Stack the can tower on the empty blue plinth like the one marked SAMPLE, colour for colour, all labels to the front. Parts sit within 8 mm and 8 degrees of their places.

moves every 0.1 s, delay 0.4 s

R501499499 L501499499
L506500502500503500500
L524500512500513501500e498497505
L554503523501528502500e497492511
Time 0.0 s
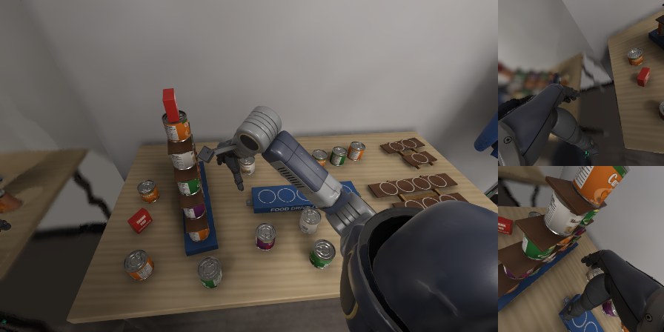C544 R489612359500600500446500584096t515488623i521606624m504606625r487607622l472604602e563610322 L387599293500600500554500416096t515512623i521394624m504394625r487393622l472396602e393604217 E469544

L583506526501541502500e496488516
L598510518500547501500e496486520
L596511505499544499500e497487520
R500500499 L574510495499534497500e499490515
L541505493500519497500e500495507
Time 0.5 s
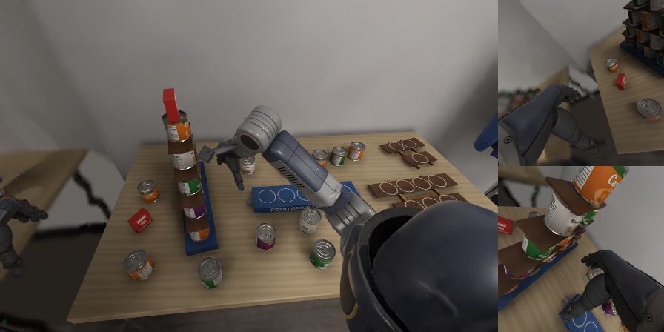C544 R489612359500600500446500584096t515488623i521606624m504606625r487607622l472604602e563610322 L409601302498600501518501402096t515512623i521394624m504394625r487393622l472396602e392601221 E469544

L515502496500507498500
hold
hold
hold
hold
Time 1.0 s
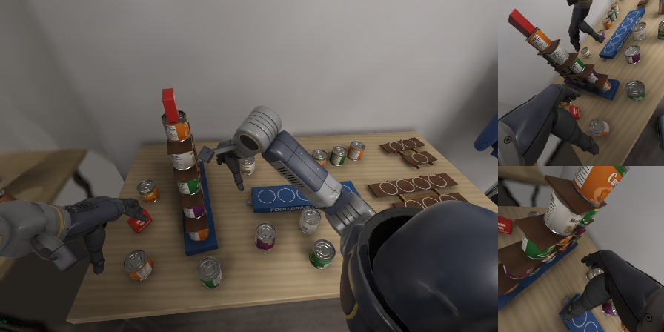C544 R489612358500600500446500584096t515488623i521606624m504606625r487607622l472604602e562610322 L440605303500600500468500405096t515512623i521394624m504394625r487393622l472396602e390596228 E469544

L500499499
hold
L500499498
hold
L500499499
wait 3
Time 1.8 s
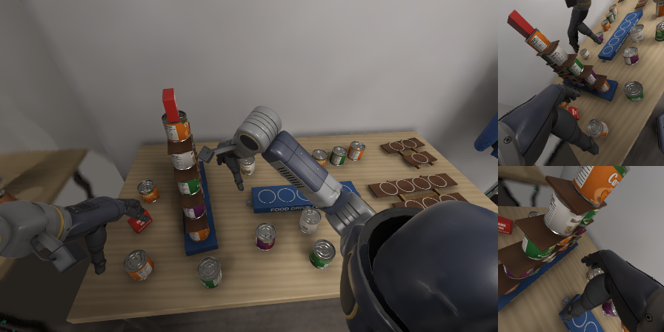C544 R489612358500600500446500584096t515488623i521606624m504606625r487607622l472604602e562610322 L440605303500600500468500405096t515512623i521394624m504394625r487393622l472396602e390596228 E469544

Li501500500r500516501l500505502
Li502500500m501500500r500544493l502529507
Li502500500m502500500r502563465l506558492
Lr503549448l507559464
Lr502521456l505534455
Li501500500r501504480l501508465
Ll500500488
Lr500500498l501500495
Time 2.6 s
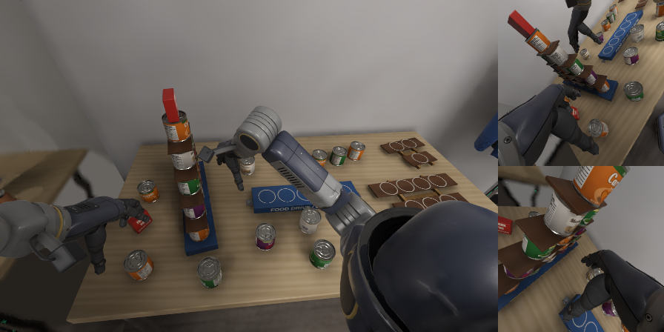C544 R489612358500600500446500584096t515488623i521606624m504606625r487607622l472604602e563610322 L440605303500600500468500405096t515512623i523394624m505394625r488450602l475441604e390596228 E469544

Lr500499495
Ri501500500m501500500r500484501l500495502 Lr500499496
Ri502500500r500456492l502471507 Lr500500498l500500499
Rm502500500r502438465l506442491
Rr503451448l507441464
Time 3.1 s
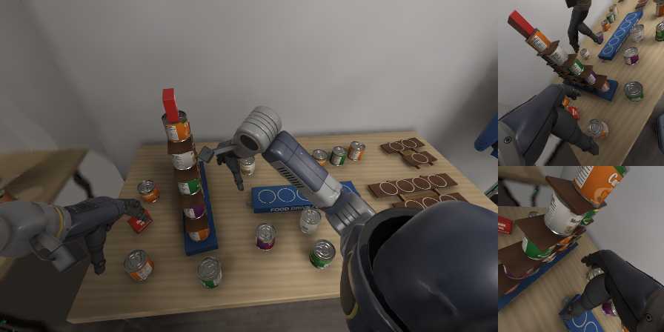C544 R489612358500600500446500584096t515488623i521606624m504606625r487607622l472604602e563610322 L440605303500600500468500405096t515512623i524395624m506394625r490460570l479461561e390596228 E469544

Ri501500500r503477457l505466455
Rr501496479l501493467
Rl500501486
Rr500501495l501500495
R500497499l500499497 L500497499
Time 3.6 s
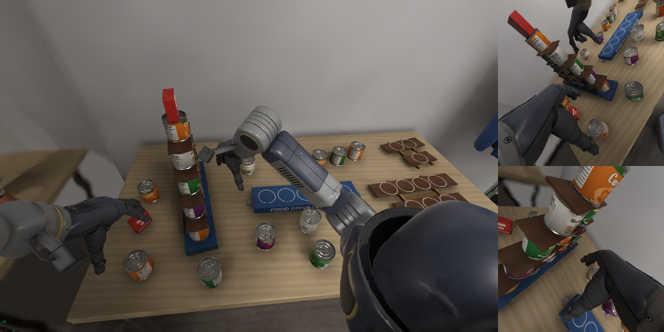C544 R489612358500600500446500584096t515488623i523606624m506606625r490540581l479540584e563610322 L440605303500600500468500405096t515512623i524395624m506394625r490460567l479461560e390596228 E469544

R500493499r500500498e500493500 L500493499e500493500
R501487499r500500499l500500499e500488499 L501488499e500488500
R501483499e500483499 L501483499e501483500
R500479499e500480501 L501479499e500480501
R500475499e499477503 L500475499e499477502
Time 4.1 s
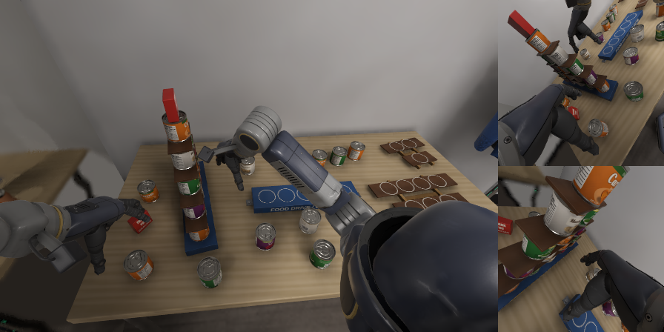C544 R489612358500600500446500584096t515488623i524605624m506606625r490540566l479539560e562609322 L440604303500600500468500405096t515512623i524395624m506394625r490460567l479461560e390595228 E469544

R500475499e498478503 L500476499e499478502
R500478499e499479501 L500478499e500479501
R500478499e500479501 L500478499e500479501
R501480499e500480500 L500479499e500480500
R500480499e500480500 L501480499e500480501
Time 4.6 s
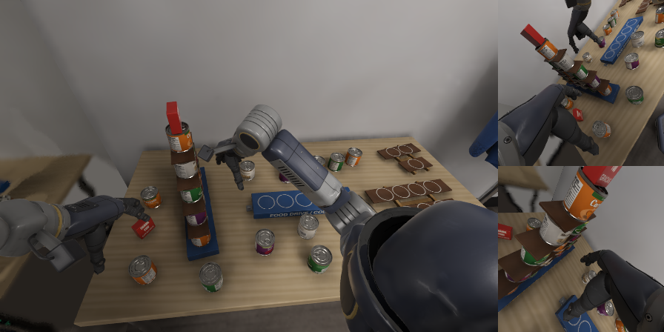C544 R489611359500600500446500584096t515488623i524605624m506606625r490540566l479539559e562608323 L440603303500600500468500405096t515512623i524395624m506394625r490460567l479461560e390594228 E469544

R500480499e500480500 L501481499e501481500
R500479499e499480500 L500480499e500480500
R501480499e499481499 L500480499e500480500
R500479499e500480500 L500479499e500480500
R500478499e500479501 L501479499e500480501
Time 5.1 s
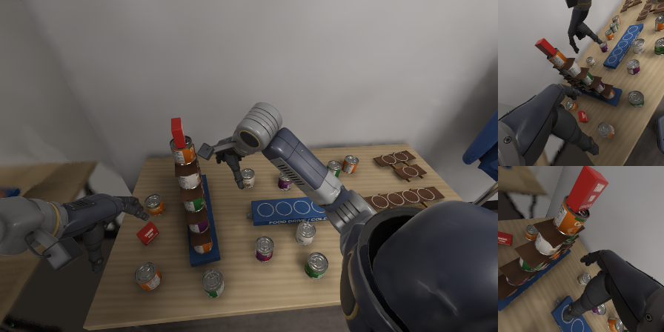C544 R489610359500600500446500584096t515488623i524605624m506606625r490540566l479539559e562607323 L440603303500600500468500405096t515512623i524395624m506394625r490460567l479461560e390594228 E469544

R500480499e500480500 L501480499e500481500
R501481499e500481499 L500480499e500480500
R501480499e500480499 L500480498e500480500
R500478498e500479500 L500479498e500480500
R500479498e500479500 L501479499e500480501
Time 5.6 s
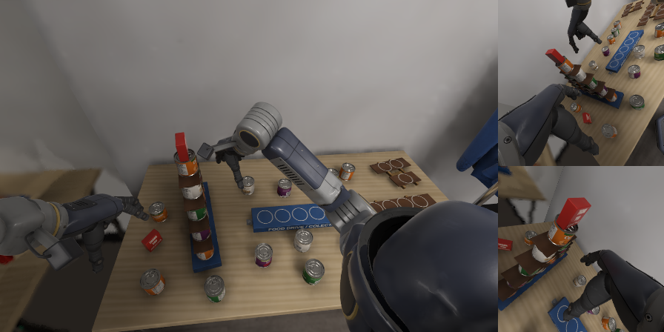C544 R489610359500600500446500584096t515488623i524605624m506606625r490540566l479539559e562608323 L440603303500600500468500405096t515512623i524395624m506394625r490460567l479461560e390594228 E469544

R500479499e499479500 L501479499e500479501
R500479499e499479500 L500479499e500479500
R500480499e500480499 L500480499e500480500
R501483499e501482498 L500483499e501483499
R501488499e501486497 L500488499e501487498
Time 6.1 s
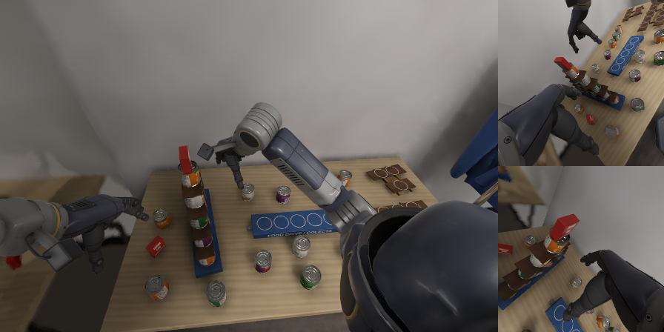C544 R489611358500600500446500584096t515488623i524605624m506606625r490540566l479539559e562608323 L440603303500600500468500405096t515512623i524395624m506394625r490460567l479461560e390594228 E469544

R501493499e500492498 L501494499e501493499
hold
R500499499 L500499499
hold
hold
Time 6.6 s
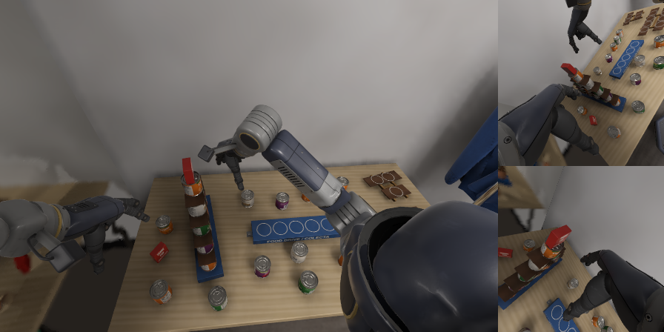C544 R489613358500600500446500584096t515488623i524605624m506606625r490540566l479539559e563610322 L440605303500600500468500405096t515512623i524395624m506394625r490460567l479461560e390596227 E469544

hold
B500498500
B501493498
B502486496
B503478494
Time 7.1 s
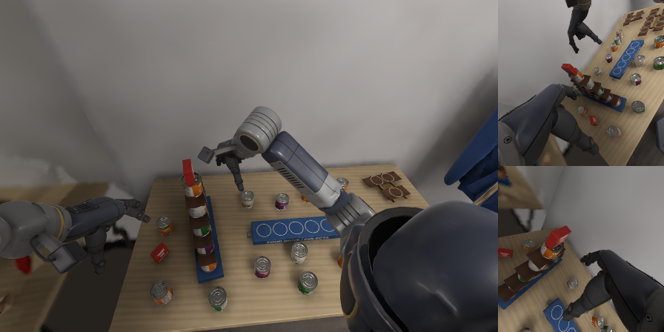C544 R489613358500600500446500584096t515488623i524605624m506606625r490540566l479539559e563610322 L440605303500600500468500405096t515512623i524395624m506394625r490460567l479461560e390596227 E469544

L504499502500500501500 B504471492
B505464490
B506458488
B507452487
B507447486
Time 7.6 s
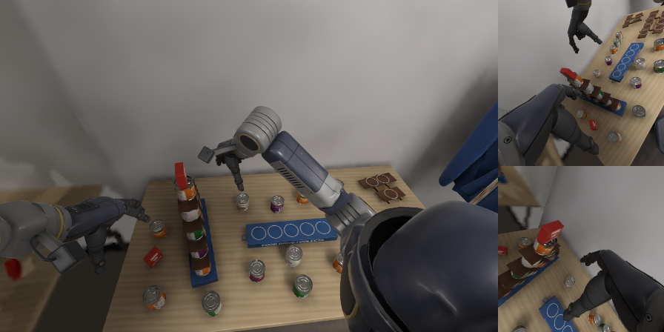C544 R489612359500600500446500584096t515488623i524605624m506606625r490540566l479539559e564610322 L441605303500600500468500405096t515512623i524395624m506394625r490460567l479461560e391596228 E469544

B507443485
B508440483
B508437482
B508434482
B509433482
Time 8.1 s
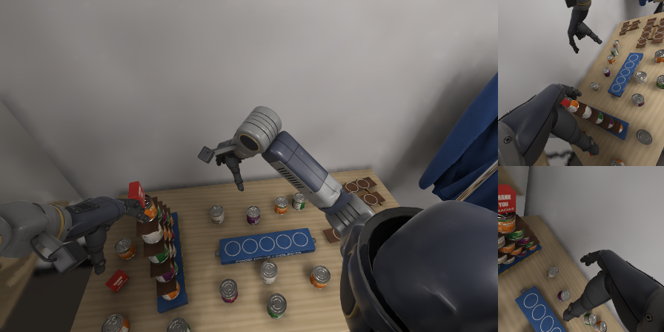C544 R489612358500600500446500584096t515488623i524605624m506606625r490540566l479539559e563610322 L440605303500600500468500405096t515512623i524395624m506394625r490460567l479461560e391596228 E469544

B509434482
B509435482
B508436482
B508438483
B508442484
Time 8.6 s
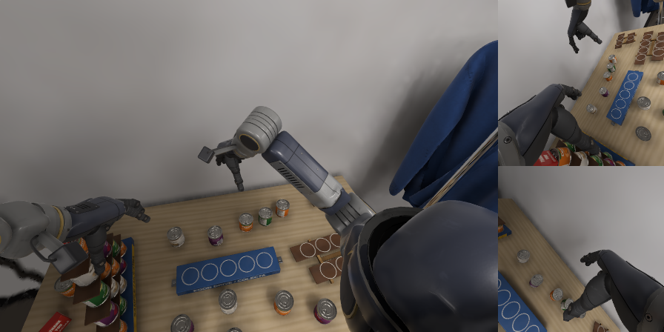C544 R489612358500600500446500584096t515488623i524605624m506606625r490540566l479539559e562610321 L440605303500600500468500405096t515512623i524395624m506394625r490460567l479461560e390596227 E469544

B508446485
B507450486
B506456488
B505462490
B504469492
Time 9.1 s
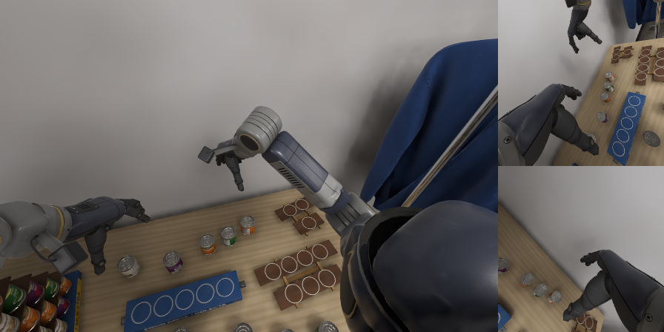C544 R489613358500600500446500584096t515488623i524605624m506606625r490540566l479539559e562610321 L440605302500600500468500405096t515512623i524395624m506394625r490460567l479461560e390596227 E469544

B503475493
B502483495
B501490497
hold
hold
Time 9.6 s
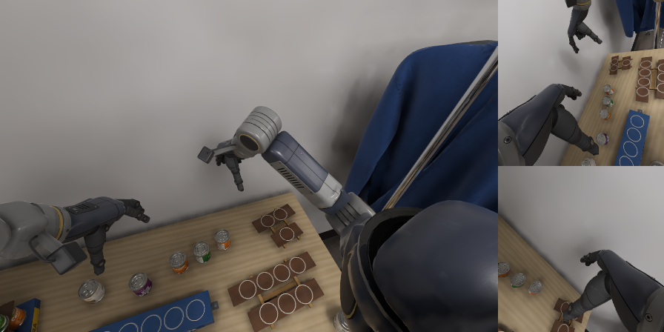C544 R489613358500600500446500584096t515488623i524605624m506606625r490540566l479539559e562610321 L440605302500600500468500405096t515512623i524395624m506394625r490460567l479461560e390596227 E469544

hold
hold
hold
hold
hold
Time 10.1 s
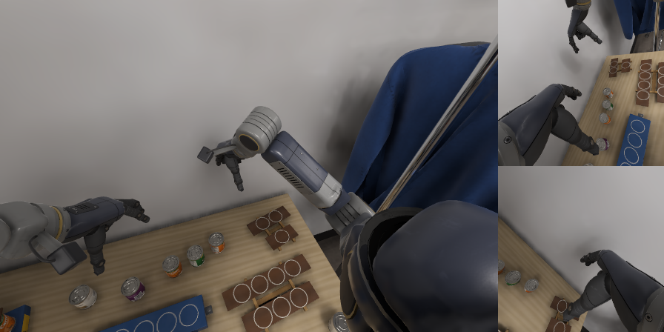C544 R489612358500600500446500584096t515488623i524605624m506606625r490540566l479539559e563610322 L440605303500600500468500405096t515512623i524395624m506394625r490460567l479461560e391596228 E469544

hold
hold
E506503
E527517
E558536
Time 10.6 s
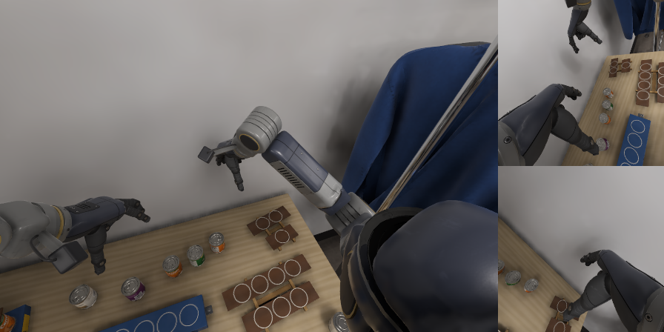C544 R489612358500600500446500584096t515488623i524605624m506606625r490540566l479539559e562610321 L440605303500600500468500405096t515512623i524395624m506394625r490460567l479461560e390596227 E469544

E586555
E600563
E593558
E565541
hold
